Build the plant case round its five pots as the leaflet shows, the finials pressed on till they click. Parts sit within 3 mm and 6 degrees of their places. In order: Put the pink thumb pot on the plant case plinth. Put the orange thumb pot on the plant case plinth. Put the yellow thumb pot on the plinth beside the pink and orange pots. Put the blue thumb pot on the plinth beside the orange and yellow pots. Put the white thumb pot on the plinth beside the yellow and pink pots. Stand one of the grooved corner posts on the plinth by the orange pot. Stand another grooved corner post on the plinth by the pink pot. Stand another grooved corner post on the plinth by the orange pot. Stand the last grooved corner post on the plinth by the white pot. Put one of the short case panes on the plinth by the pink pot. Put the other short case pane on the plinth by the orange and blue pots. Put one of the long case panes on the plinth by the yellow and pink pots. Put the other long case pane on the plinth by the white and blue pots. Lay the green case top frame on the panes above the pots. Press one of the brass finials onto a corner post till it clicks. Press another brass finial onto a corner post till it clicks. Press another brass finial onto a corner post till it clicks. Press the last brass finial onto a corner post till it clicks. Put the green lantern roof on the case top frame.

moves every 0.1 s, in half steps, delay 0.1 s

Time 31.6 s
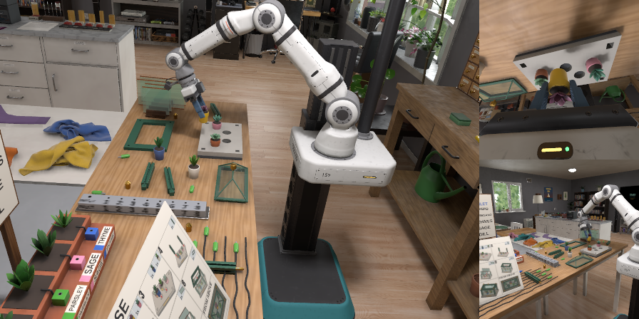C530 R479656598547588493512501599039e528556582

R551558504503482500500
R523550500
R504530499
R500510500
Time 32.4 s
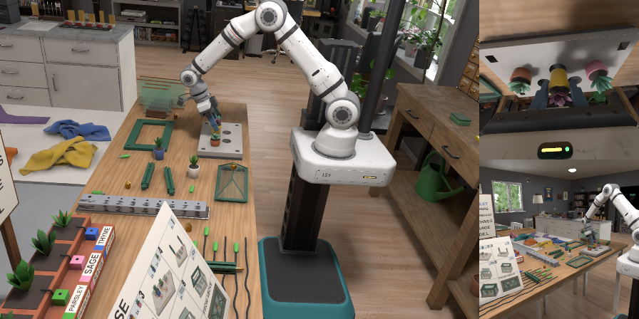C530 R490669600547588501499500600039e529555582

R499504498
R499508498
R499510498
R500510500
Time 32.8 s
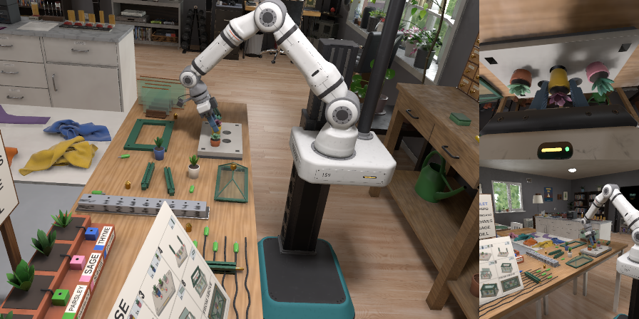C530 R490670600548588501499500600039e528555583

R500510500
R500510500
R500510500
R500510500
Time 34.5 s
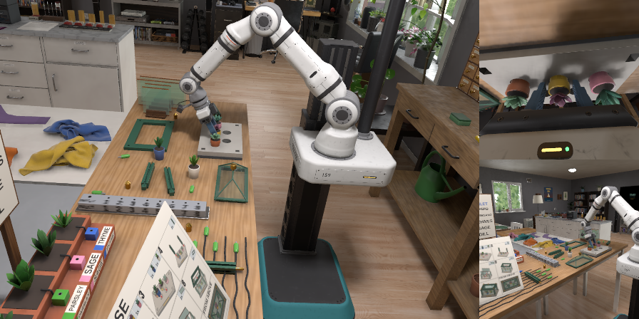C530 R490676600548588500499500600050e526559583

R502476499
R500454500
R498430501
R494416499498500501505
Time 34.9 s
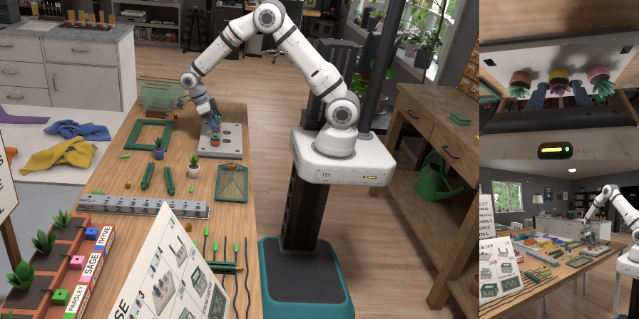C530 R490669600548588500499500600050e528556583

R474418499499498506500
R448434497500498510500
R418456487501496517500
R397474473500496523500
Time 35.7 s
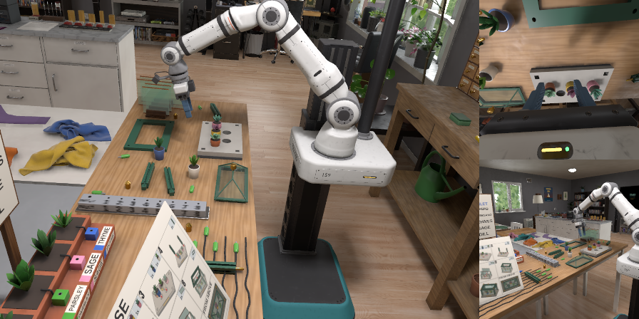C530 R461651587525597501494501600055e529553576

R419502401498496527500
R423502403498496527500
R434512417498496524500
R449522436499496518500
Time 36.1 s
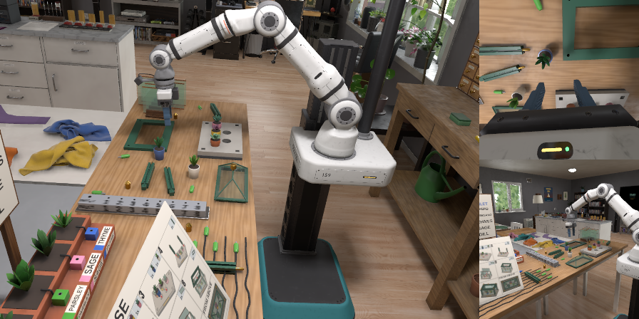C530 R447652569509600501491500600055e526555566

R468534461498498511500
R485540481
R496528495
hold
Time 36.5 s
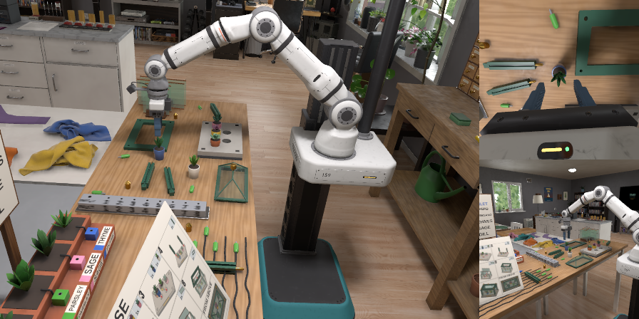C530 R439659559501600500489500599055e523559562

hold
hold
R500518500
R500540500
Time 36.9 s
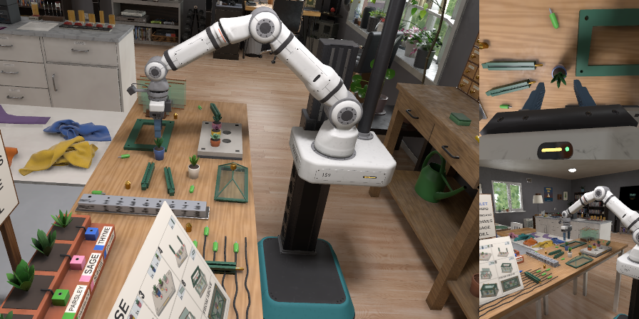C530 R439659560500600500489500599055e522560562

R503562500
R500570500
R500568500
R500558500
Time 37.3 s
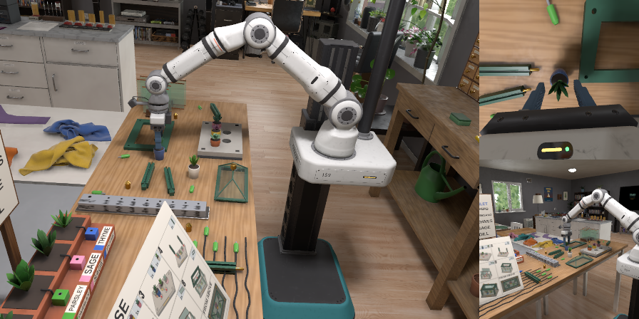C530 R439671560501600500489500599055e519564562

R500536500
R500516500500500503474
hold
R503500500500500500500
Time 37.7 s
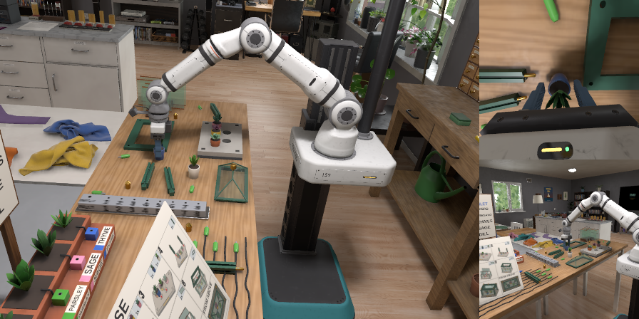C530 R439679560500600500489500599054e516568562

R500500500
hold
hold
R500496500
R500478500
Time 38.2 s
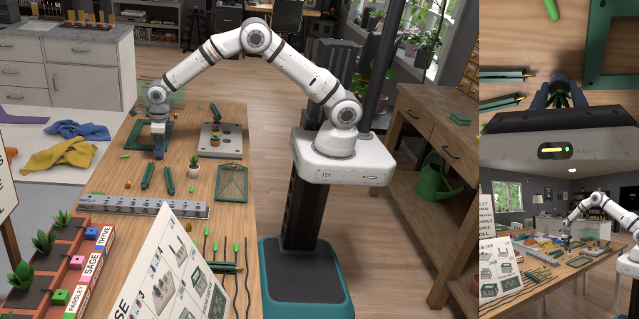C530 R439679560500600500489500599039e516568562

R503454500
R518432504
R538422507
R568428514500502500500
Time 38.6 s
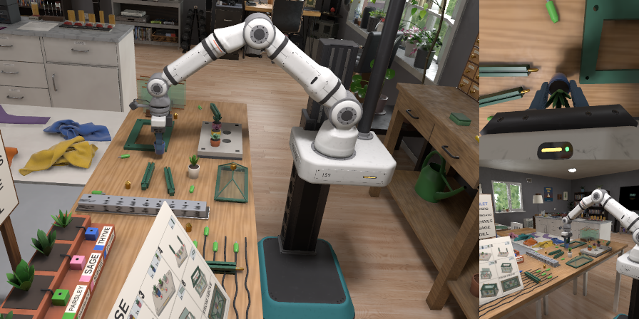C530 R441671560500600500489500599039e520563562

R595440519
R607448522499504498500
R611448524
R611450524500504497500
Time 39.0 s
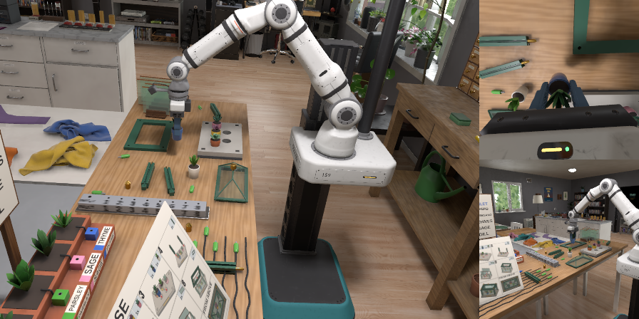C530 R455659563499600500490500600039e536547564

R611450524
R612456528502504499500
R612464535
R613478542499502498500
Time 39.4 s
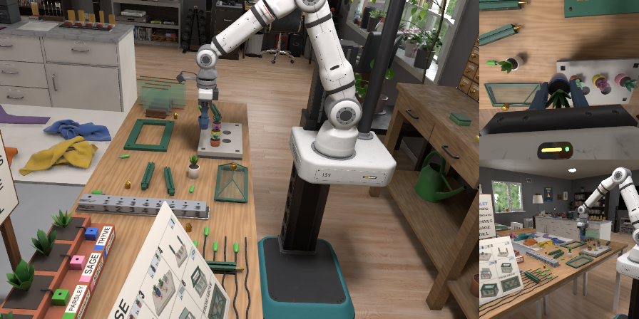C530 R479648568500600500493500600039e557533566

R609490548499504498500
R589506551
R562522551500502497500
R519548551500502497500
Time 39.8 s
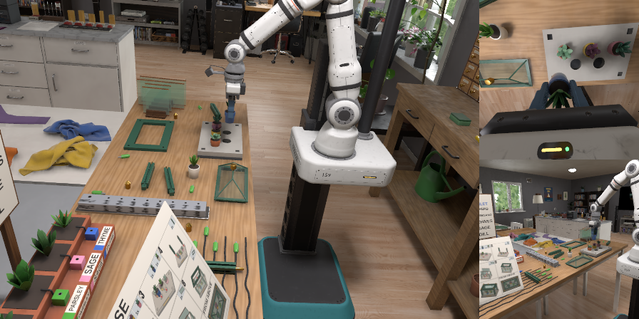C530 R504645578499600499496501600039e575527568

R484568548502504499500
R465578539
R465578529
R476568518
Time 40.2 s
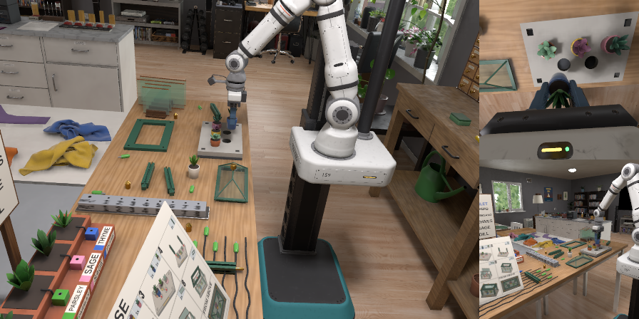C530 R503658588500600499498501600039e564531573

R489552508
R498528501500502500500
hold
hold
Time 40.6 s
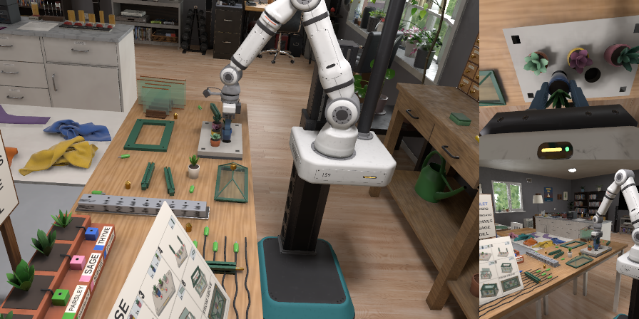C530 R500669590500600499498501600039e554536576

hold
R500500500
R501502502
R502506503
R503508500
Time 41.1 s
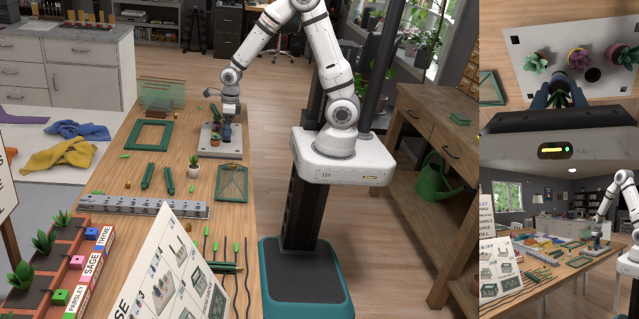C530 R500669590501600499498501600039e553536577

R502510499
R500510500
R500510500
R500510500
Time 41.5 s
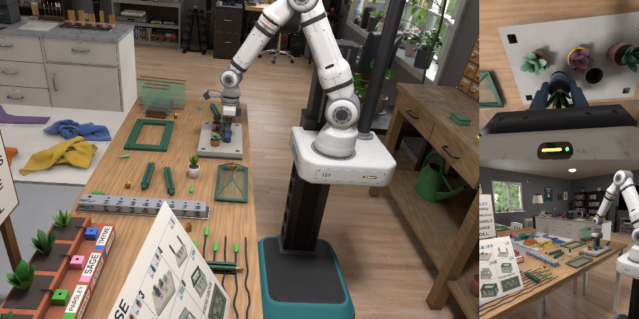C530 R500672591501600499498501600039e552537577

R500512500
R500512500
R500510500
R500510500
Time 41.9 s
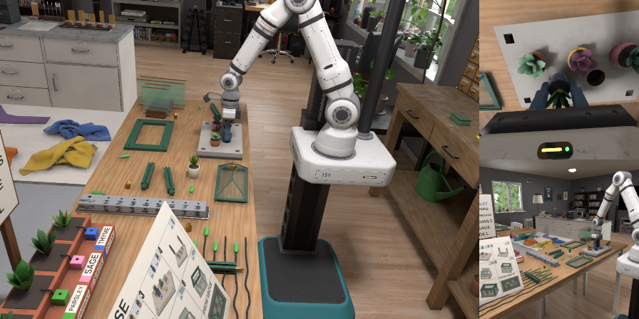C530 R501674591501600499498501600039e550538578

R500510500
R500512500
R500508500
R500500500
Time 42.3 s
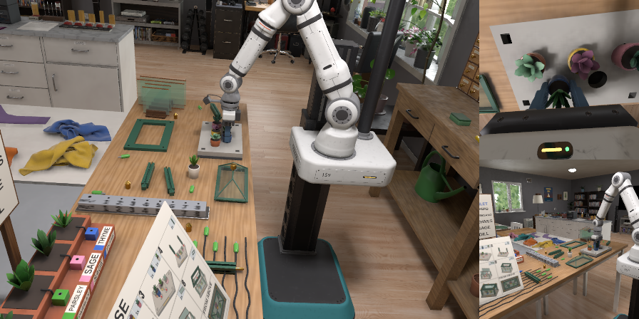C530 R500676591500600499499501600039e548539578

hold
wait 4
R500500500500500500510
hold
hold
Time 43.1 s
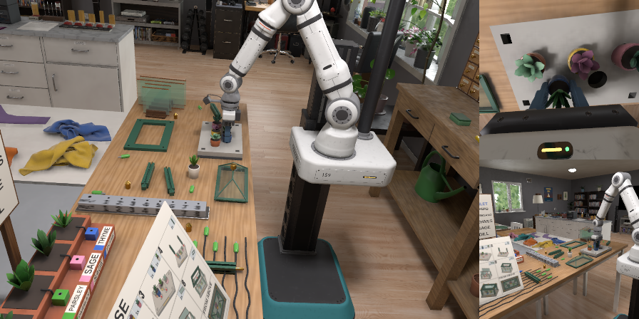C530 R500676591500600499498501600039e548539578

hold
R500498500
R500482500
R500460500
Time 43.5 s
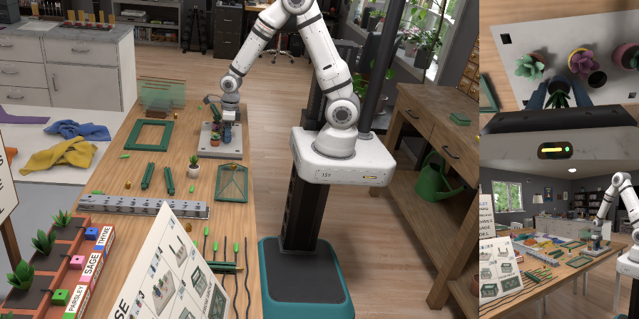C530 R500676591501600499498501600049e548539578

R500434500
R500416497
R497418490
R494430482500498500505
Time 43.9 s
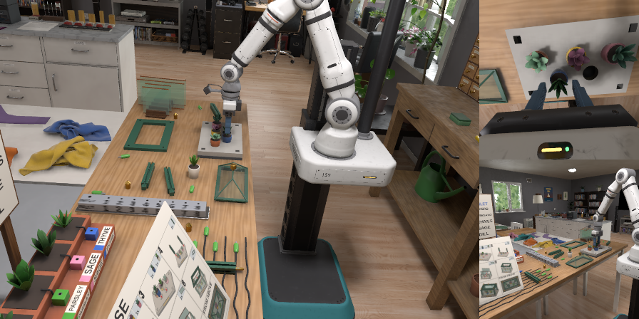C530 R500666591500600499498501600049e558534575

R488454474
R484474469500498500500
R477488450500498500500
R466492425500496500500
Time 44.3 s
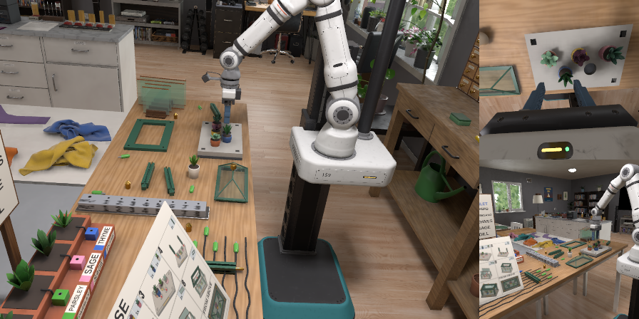C530 R498653586500600500497500600054e564531572

R457494404500496500500
R452498394500496500500
R449500390498496501500
R448500389498494501500
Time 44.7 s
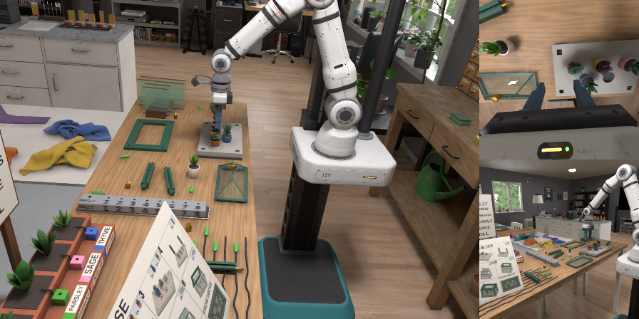C530 R490652567500600500495500600054e560532565

R449500390498494501500
R453500395
R462502413498496501500
R470502437
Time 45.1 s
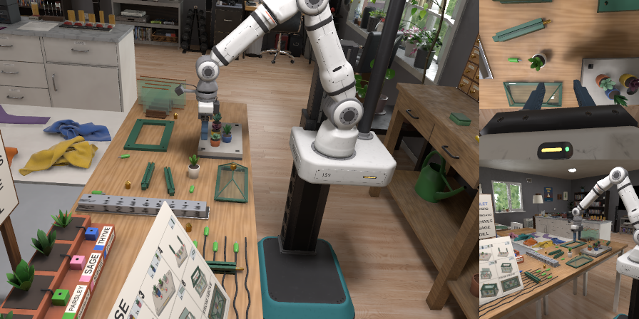C530 R481652547500600500491500600054e552536556

R480508457
R485518467
R489530478500498500500
R496540491
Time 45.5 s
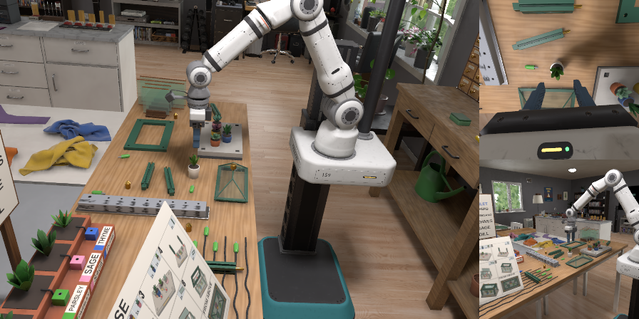C530 R475653534500600500490500599054e547539551

R499530498
hold
hold
hold
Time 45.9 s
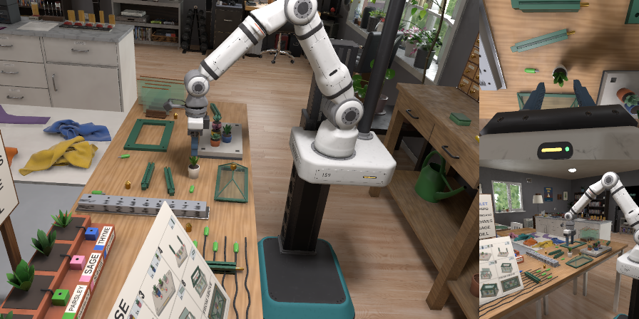C530 R474659532500600500489500599054e544542550

R501518502
R500540503
R500562503
R500572503
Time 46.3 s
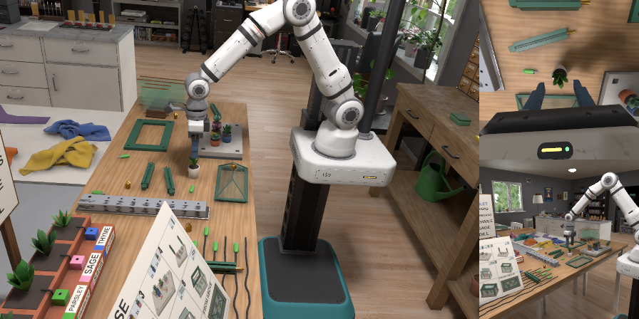C530 R474663533500600500489500599054e542543550

R501570502
R500558500
R500536500
R502516499500500500474
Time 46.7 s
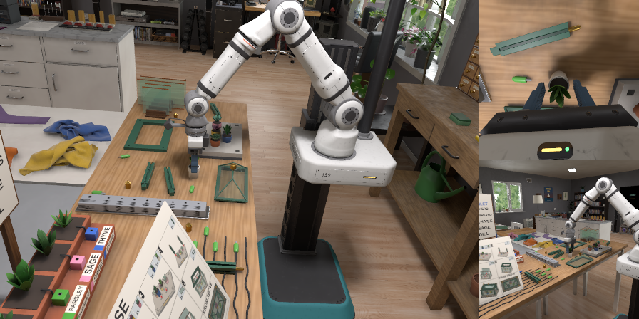C530 R474677533500600500489500599054e534549548

R500504500
hold
R500500500
hold
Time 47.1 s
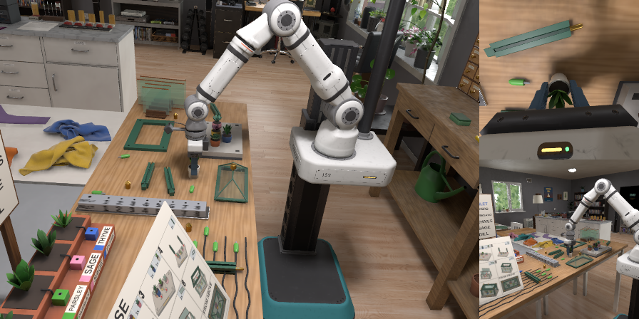C530 R474679533500600500489500599040e533550548

hold
R500496500
R500478500
R501454502
R511430512
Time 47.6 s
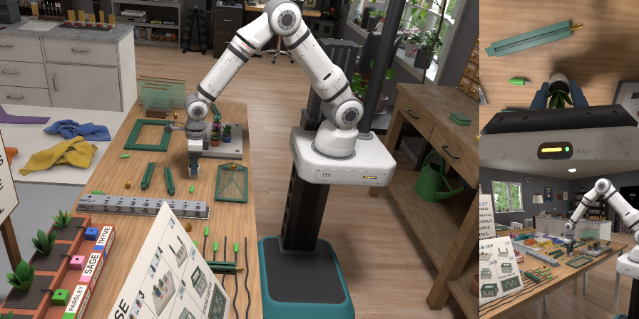C530 R474678533500600500489500599039e534550548

R524416525
R545416546499502498500
R561424564499504498500
R570432575
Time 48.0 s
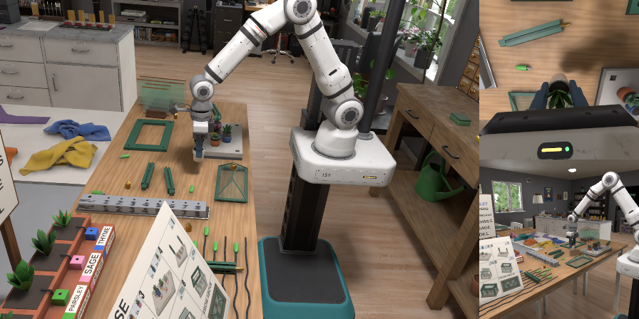C530 R479662538500600500490500599039e546540553

R569438581502502499500
R565448589502502499500
R562458598502504499500
R556470606
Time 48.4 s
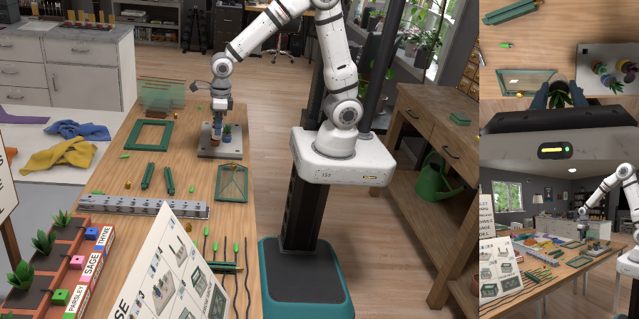C530 R493649555500600499491501600039e564530561

R550482612502502499500
R543492616502502499500
R540498618502504499500
R541500620
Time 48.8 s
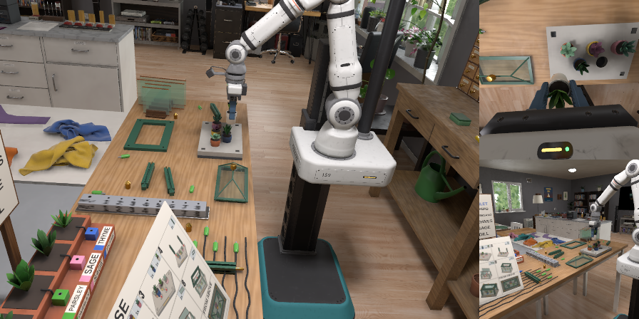C530 R504644578500600499494501600039e576527568

R538502617502502499500
R526512603502502499500
R508526587502504499500
R476550558
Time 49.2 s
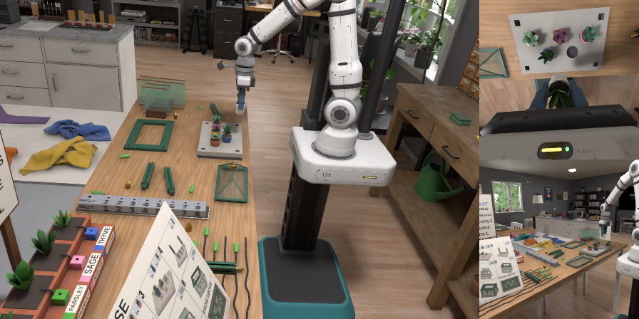C530 R512645601500600498496502600039e577527574

R451570532502502499500
R444580512
R451580502
R469568499501502502500
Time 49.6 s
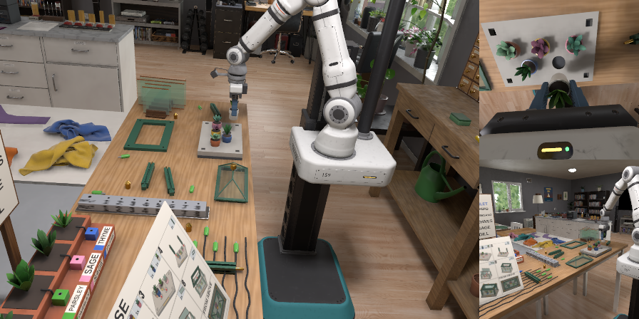C530 R504658609501600499497501600039e562533582

R486552498
R497528500
R500510500
hold
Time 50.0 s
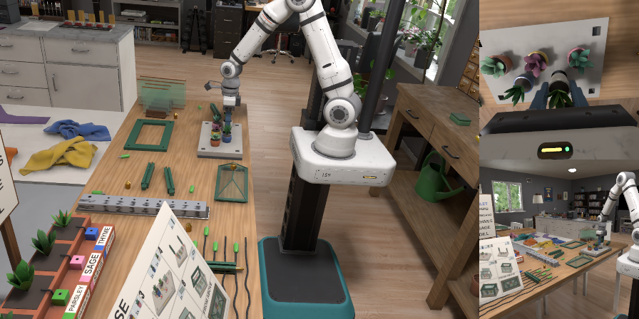C530 R500669609501600499498501600039e552538586

hold
R500500500
R500502500
R502504499
R502508499
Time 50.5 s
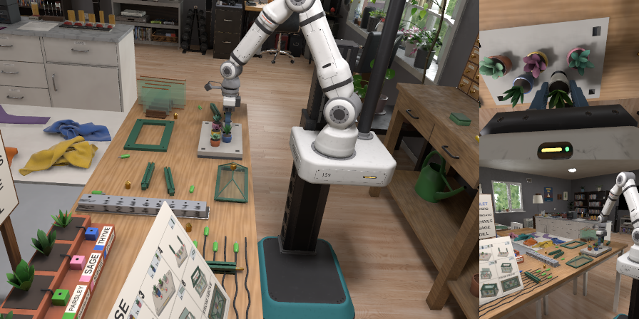C530 R500670609500600499498501600039e552538586

R500510500
R500512500
R500510500
R500510500
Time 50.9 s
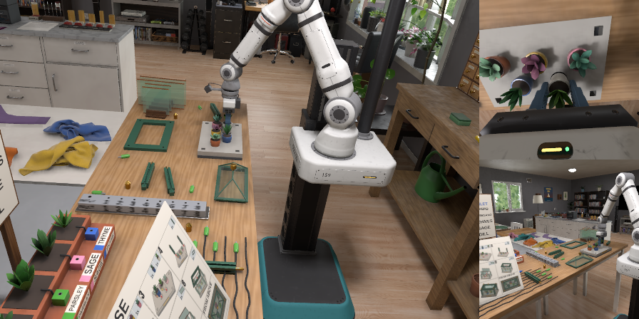C530 R500672609501600499498501600039e551539586

R500510500
R500510500
R500510500
R502512499
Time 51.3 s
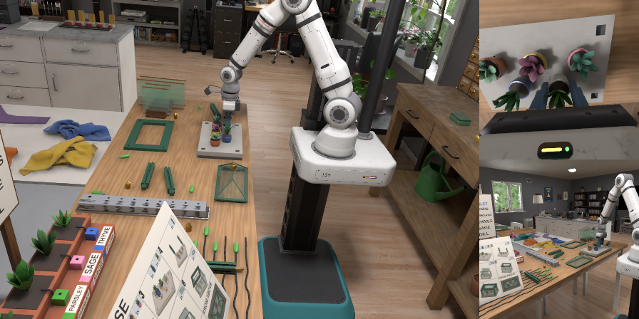C530 R500674609500600499498501600039e549540587

R500512500
R500510500
R500506500
hold
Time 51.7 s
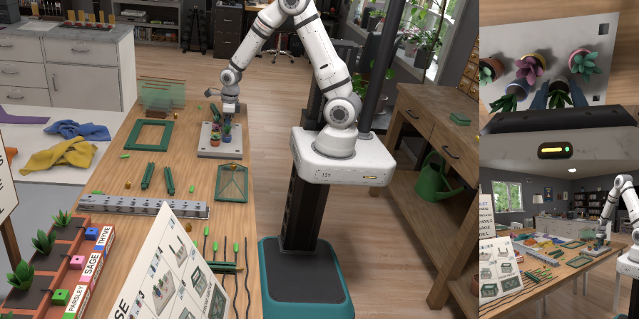C530 R500676609501600499498501600039e548541588

hold
hold
R500502500500500500511
hold
hold
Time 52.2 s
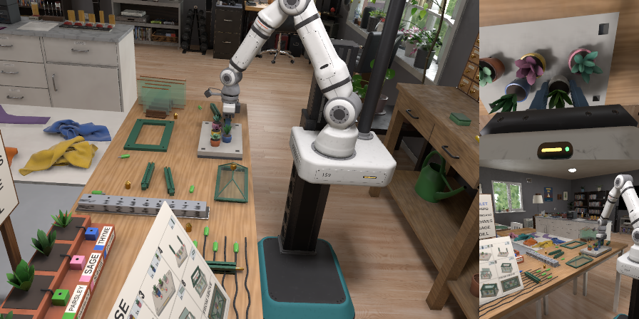C530 R500677609500600500498500600039e548541588

hold
R502494499
R500474500
R500448500
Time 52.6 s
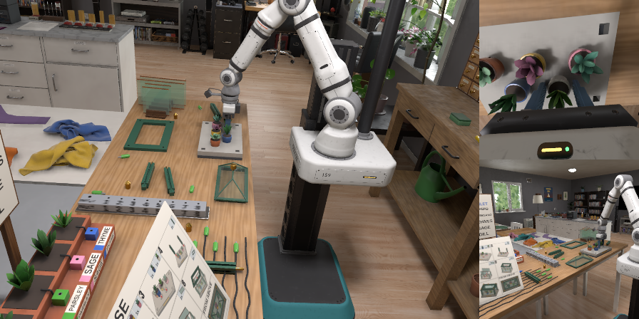C530 R500677609500600500498500600050e548541588

R500422497
R500406490500500500487
R499408463499500506500
R501420432499500508500
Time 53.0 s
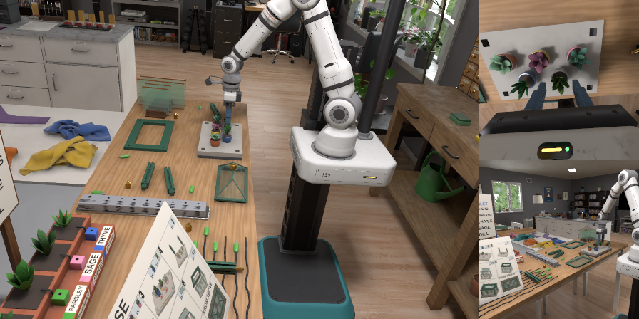C530 R500662609500600500498500600050e558535583

R502432403500500513500
R502442388500500513500
R504452376499500516500
R503462372498500517500
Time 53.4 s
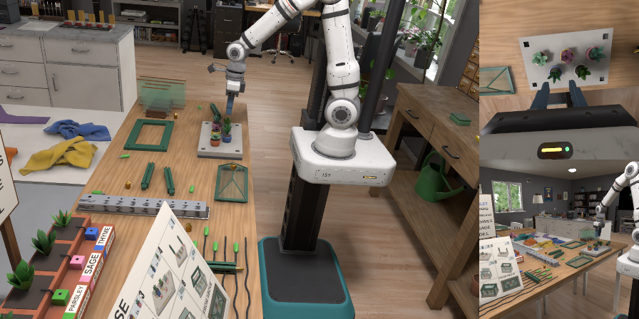C530 R500647590492600500498500600037e573528571

R502476370498500517500
R501490369498500517500
R502504368498500517500
R504516366497500515500
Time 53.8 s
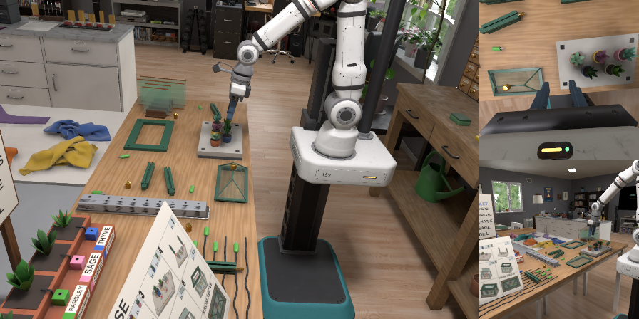C530 R501641567481598500499500600037e585525564

R504522366497498515500
R501524366497498515500
R504524366498500517500
R504526366499500516500
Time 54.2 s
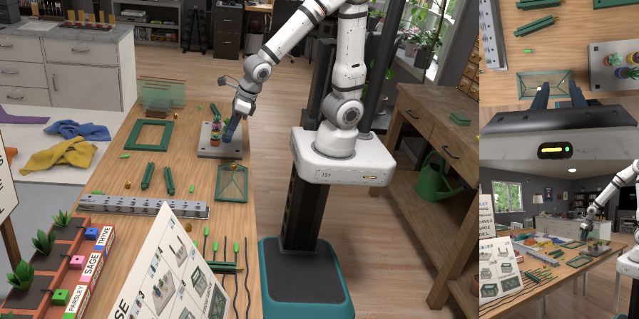C530 R502644536468595500499500600037e584525559

R505526365498498514500
R504526366497498515500
R504526366497500515500
R504526366498500514500
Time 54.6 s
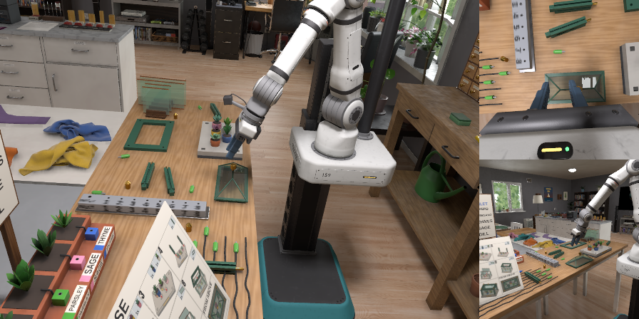C530 R502649509458591500499499600037e577528547

R504526366499500516500
R503526369498498517500
R503524369498498517500
R503524369499500516500
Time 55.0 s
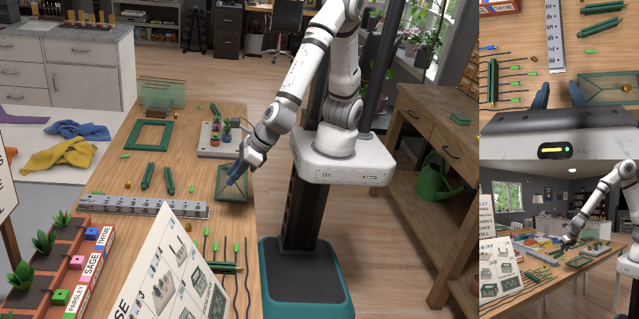C530 R503654481447585500499500600037e572534529

R505524368499500516500
R503524369499500516500
R505522371499498516500
R504522374499498516500
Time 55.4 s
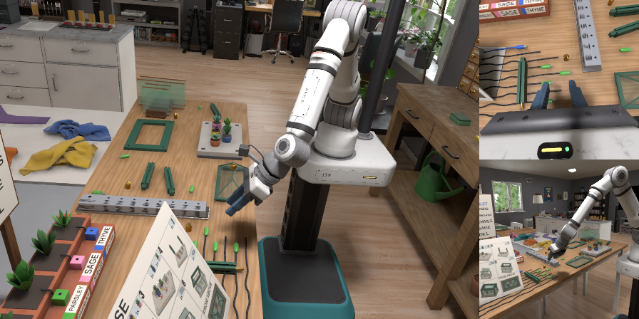C530 R504659453438578500500499600037e570545510

R504528386498498514500
R501534406498500511500
R501542442499500508500
R499546473
